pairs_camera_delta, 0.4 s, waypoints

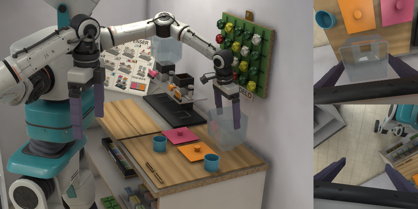R -181 50 1186, -2 92 40, 27 -38 88, 128. L 287 57 1786, 14 88 45, -36 -38 85, 128. Base. Camera 908, 2 -92 -40

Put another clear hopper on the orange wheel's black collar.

R: position x=+0 y=+0 z=+0 | L: position x=+0 y=+0 z=+0 grip=-18
